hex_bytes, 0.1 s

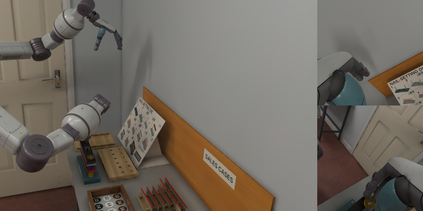R -367 747 1512, 0 100 0, -75 0 66, 20, tips 21 36 153, 34 76 154, 9 77 154. L -279 301 1807, 0 100 0, -89 0 -45, 119, tips 22 14 152, 30 -130 154, 6 -130 154. Base. Camera 888, 2 34 94, 100 -5 0

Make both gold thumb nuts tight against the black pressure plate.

7FD7FC804800804A15F658008008008008008007FA7EE7FD800800800800800800000800800800800800800800800800800800800
